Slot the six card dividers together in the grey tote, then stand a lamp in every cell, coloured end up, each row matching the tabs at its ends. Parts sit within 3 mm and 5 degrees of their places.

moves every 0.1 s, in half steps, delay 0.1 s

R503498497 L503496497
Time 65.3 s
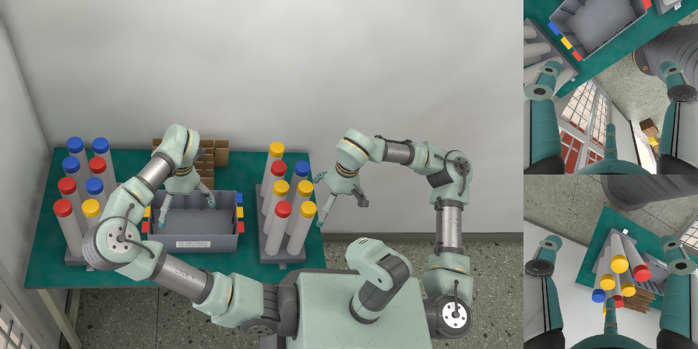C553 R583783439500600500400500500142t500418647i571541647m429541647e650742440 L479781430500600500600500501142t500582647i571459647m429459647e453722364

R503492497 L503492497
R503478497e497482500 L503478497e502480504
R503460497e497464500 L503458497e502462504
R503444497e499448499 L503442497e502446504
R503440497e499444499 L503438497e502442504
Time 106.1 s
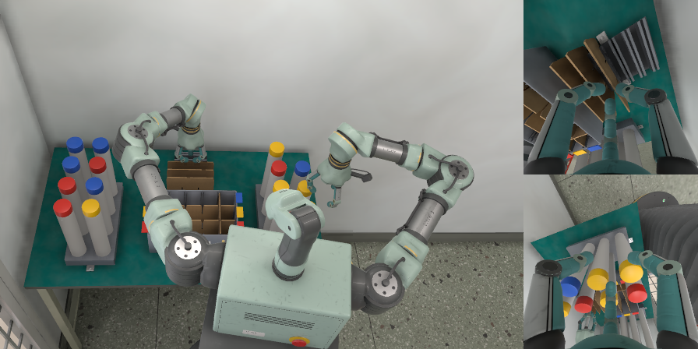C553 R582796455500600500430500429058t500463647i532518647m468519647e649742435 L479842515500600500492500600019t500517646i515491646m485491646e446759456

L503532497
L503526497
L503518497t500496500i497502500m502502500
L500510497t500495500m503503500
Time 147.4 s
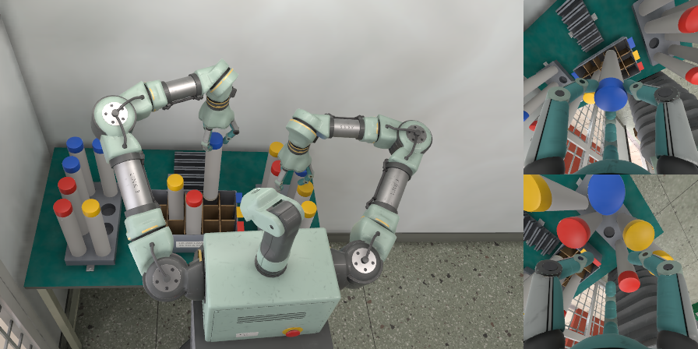C553 R558796466499600501539501408057t500464646i531519647m468518647e625736457 L499774479500600500600500508041t500529646i524486646m475486646e441716437

R565498499499476499500
R538498499500486500500
R517498499
hold
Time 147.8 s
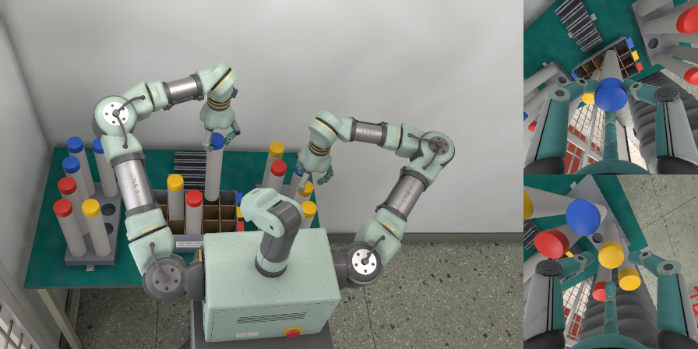C553 R570796466499600500551500414057t500464646i531519647m468518647e638737450 L499774479500600500600500508041t500529646i524486646m475486646e442716438

hold
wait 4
R494496497 L496496496
hold
R494496497 L494498497
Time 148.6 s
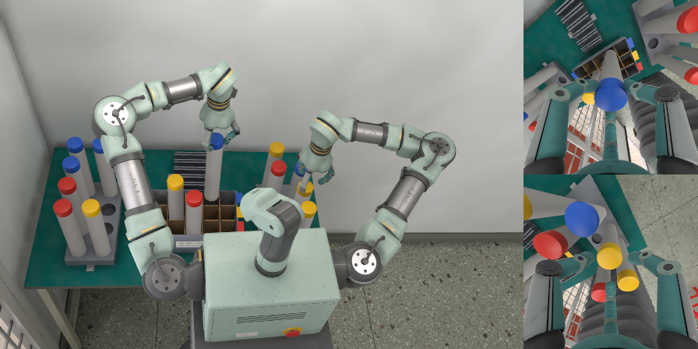C553 R570796466499600500552500414057t500464646i531519647m468518647e639737449 L499774479500600500600500508041t500529646i524486646m475486646e441716438

L497498497
hold
hold
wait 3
R498516496 L500508497
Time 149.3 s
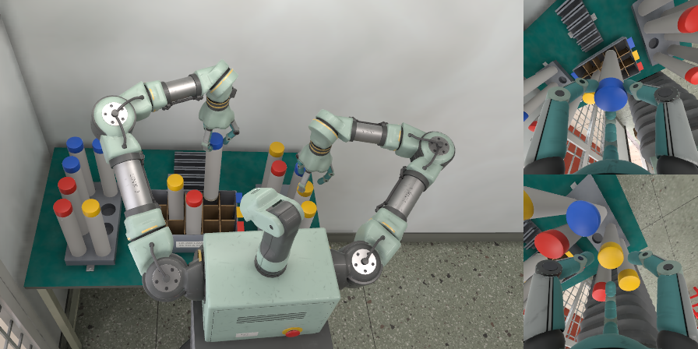C553 R569796466499600500552500414057t500464646i531519647m468518647e638736449 L498774479500600500600500508041t500529646i524486646m475486646e441716437

R500534497 L500520497
R500550497 L500534497
R500550500t500504500i496498500m504498500 L500548497
R499540499i496497500 L498570496
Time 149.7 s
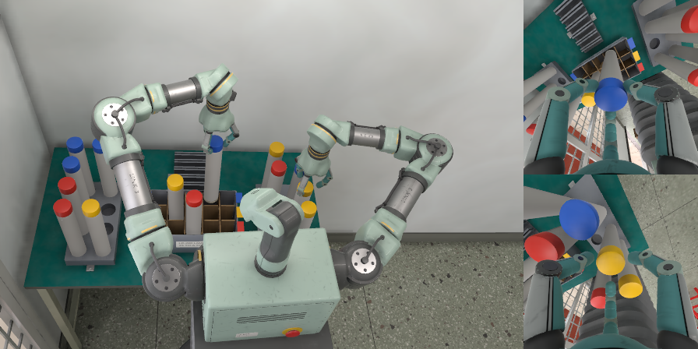C553 R569802466499600500552500414057t500464646i531519647m468518647e638739450 L499778479500600500600500508041t500529646i524486646m475486646e441718438

R499526499t500504500i496497500m504498500 L498590496
R498514496t500504500i496497500m504498500 L497604497
Rt500504500i496497500m504498500 L497606497
Rt500504500i495497500m504498500 L498586496
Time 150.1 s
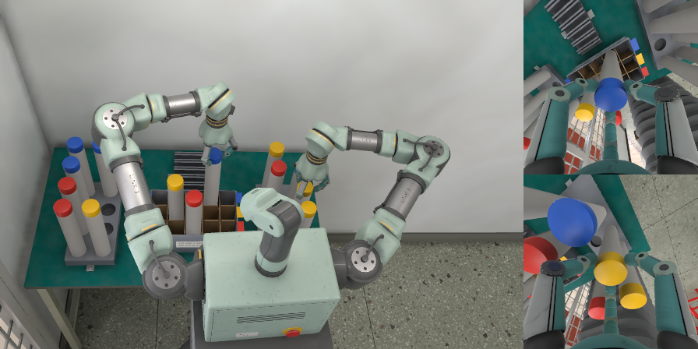C553 R569807466499600500552500414046t500469646i527515647m473516647e638743451 L499794479500600500600500508041t500529646i524486646m475486646e439726441

Rt500503499i495497498m505497498 L498560496m525518486
Rt500511496i485491493m515491494 L500536497
Rt500519492i475486487m524486488 L500522497
Rt500521491i473485486m526485486 L500514497
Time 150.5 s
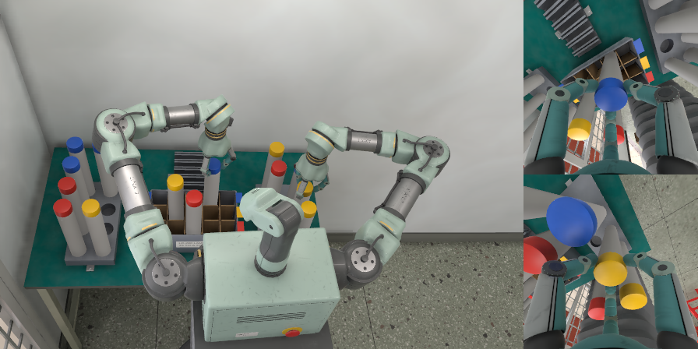C553 R569807466499600500552500414042t500471646i525514646m475514646e638743451 L498805479500600500600500508041t500529646i524486646m475486646e438734444

Ri474485486 L500508497
L500504497
R499494499
R499480499
